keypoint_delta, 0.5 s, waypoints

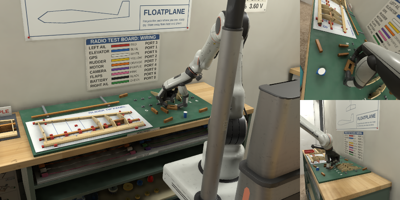R 139 654 1423, 1 100 -1, -99 1 17, 28, tips 23 32 155, 23 100 157, 9 62 105, -14 57 94, -30 55 85. Camera 669, 2 40 92, 100 -4 0

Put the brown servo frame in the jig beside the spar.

R500502499486500503514500498t499503501i500497499m500500492r500500494l501502493
